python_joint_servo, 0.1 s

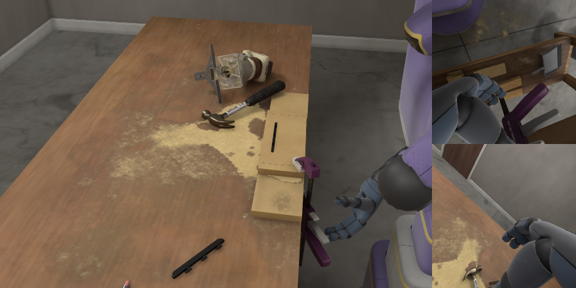R joints 114 17 -87 95 -106 90 -102, 504 -24 1258, 0 0 -100, 100 0 0, 83, tips 17 -11 104, 26 92 107, 7 92 107. L joints 46 14 -119 98 -3 -107 -39, 323 151 812, 88 47 -1, -2 6 100, 83, tips 17 11 104, 26 -92 107, 7 -92 107. Torso joints 428. Camera 433 970 1542, 15 -81 -56, -98 -18 -1
right.servo_j([1.984, 0.291, -1.518, 1.662, -1.851, 1.565, -1.778])
right.gripper.move(0.083)
right.move_thumb(0.017, -0.011, 0.104)
right.move_index(0.026, 0.092, 0.107)
right.move_middle(0.007, 0.092, 0.107)
left.servo_j([0.803, 0.248, -2.080, 1.717, -0.049, -1.861, -0.675])
left.gripper.move(0.083)
left.move_thumb(0.017, 0.011, 0.104)
left.move_index(0.026, -0.092, 0.107)
left.move_middle(0.007, -0.092, 0.107)
torso.move(0.428)

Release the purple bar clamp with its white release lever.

left.servo_j([0.823, 0.273, -2.086, 1.694, -0.046, -1.813, -0.674])
